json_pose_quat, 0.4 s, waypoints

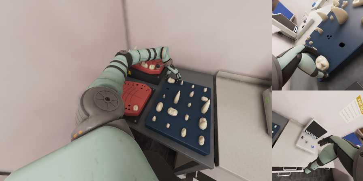R 429 -172 489, 0 0 -100, 100 0 0, 81, tips 13 -10 103, 18 89 104, 3 90 105. L 551 410 16, 0 0 -100, -49 87 0, 60, tips 13 -3 104, 20 -75 105, 5 -75 105. Base. Head 58 44. Camera 69 71 468, 33 62 -71, 85 -52 -6
{"right": {"position": [0.429, -0.172, 0.489], "rotation": [0.000, 0.707, 0.707, -0.001], "gripper": 0.081, "thumb": [0.013, -0.010, 0.103], "index": [0.018, 0.089, 0.104], "middle": [0.003, 0.090, 0.105]}, "left": {"position": [0.551, 0.410, 0.016], "rotation": [0.000, -0.255, 0.967, 0.002], "gripper": 0.060, "thumb": [0.013, -0.003, 0.104], "index": [0.020, -0.075, 0.105], "middle": [0.005, -0.075, 0.105]}, "base": [0.000, 0.000, 0.000], "head": [1.021, 0.761]}

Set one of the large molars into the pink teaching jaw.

{"right": {"rotation": [0.000, 0.707, 0.707, 0.000]}, "left": {"position": [0.551, 0.408, 0.014], "gripper": 0.046, "thumb": [0.013, -0.011, 0.105], "index": [0.020, -0.067, 0.105], "middle": [0.005, -0.067, 0.105]}}
